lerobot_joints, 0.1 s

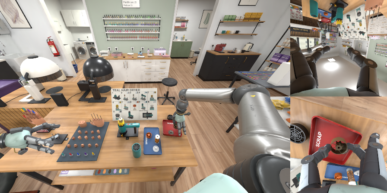R joints 96 64 -122 89 -63 3 -61, 488 -471 62, -2 0 -100, -100 8 2, 35, tips 0 -27 144, 23 84 143, 0 26 146, -23 78 145. L joints 81 70 -92 88 -32 55 -38, 584 265 294, 17 -92 -35, 98 17 0, 44, tips 0 31 145, 23 -101 131, 0 -30 147, -23 -101 131. Torso joints 766. Base. Head -24 36. Camera 135 -35 728, 74 -32 -59, -40 -92 0
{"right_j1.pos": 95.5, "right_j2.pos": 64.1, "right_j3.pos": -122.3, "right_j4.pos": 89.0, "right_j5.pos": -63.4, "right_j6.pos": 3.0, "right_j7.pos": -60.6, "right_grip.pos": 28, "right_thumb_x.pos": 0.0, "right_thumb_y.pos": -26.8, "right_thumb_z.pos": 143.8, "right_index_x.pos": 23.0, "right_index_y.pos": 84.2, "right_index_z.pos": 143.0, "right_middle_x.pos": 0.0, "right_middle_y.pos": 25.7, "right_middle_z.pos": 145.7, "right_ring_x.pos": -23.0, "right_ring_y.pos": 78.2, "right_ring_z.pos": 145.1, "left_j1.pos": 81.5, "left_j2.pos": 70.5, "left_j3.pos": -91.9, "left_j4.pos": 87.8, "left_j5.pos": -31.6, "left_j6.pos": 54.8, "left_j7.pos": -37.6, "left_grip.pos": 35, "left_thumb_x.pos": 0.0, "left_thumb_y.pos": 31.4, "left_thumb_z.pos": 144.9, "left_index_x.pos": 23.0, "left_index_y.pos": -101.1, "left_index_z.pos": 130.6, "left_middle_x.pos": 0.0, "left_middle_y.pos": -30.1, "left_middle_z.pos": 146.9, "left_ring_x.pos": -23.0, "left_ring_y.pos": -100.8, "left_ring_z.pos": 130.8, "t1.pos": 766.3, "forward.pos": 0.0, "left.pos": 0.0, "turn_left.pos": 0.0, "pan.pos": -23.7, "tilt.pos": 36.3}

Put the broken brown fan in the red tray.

{"right_j1.pos": 93.3, "right_j2.pos": 63.3, "right_j3.pos": -122.5, "right_j4.pos": 87.4, "right_j5.pos": -61.3, "right_j6.pos": 2.9, "right_j7.pos": -61.1, "right_grip.pos": 16, "right_thumb_x.pos": 0.0, "right_thumb_y.pos": 16.4, "right_thumb_z.pos": 119.4, "right_index_x.pos": 23.0, "right_index_y.pos": 89.1, "right_index_z.pos": 140.1, "right_middle_x.pos": 0.0, "right_middle_y.pos": -33.6, "right_middle_z.pos": 98.9, "right_ring_x.pos": -23.0, "right_ring_y.pos": 78.5, "right_ring_z.pos": 144.7, "left_j1.pos": 81.5, "left_j2.pos": 70.6, "left_j3.pos": -91.9, "left_j4.pos": 87.8, "left_j5.pos": -31.7, "left_j6.pos": 54.8, "left_j7.pos": -37.7, "left_grip.pos": 35, "left_thumb_x.pos": 0.0, "left_thumb_y.pos": 31.4, "left_thumb_z.pos": 145.0, "left_index_x.pos": 23.0, "left_index_y.pos": -103.3, "left_index_z.pos": 128.4, "left_middle_x.pos": 0.0, "left_middle_y.pos": -30.0, "left_middle_z.pos": 147.0, "left_ring_x.pos": -23.0, "left_ring_y.pos": -103.1, "left_ring_z.pos": 128.6, "t1.pos": 766.2, "forward.pos": -0.1, "left.pos": -0.1, "turn_left.pos": 0.0, "pan.pos": -23.5, "tilt.pos": 36.3}
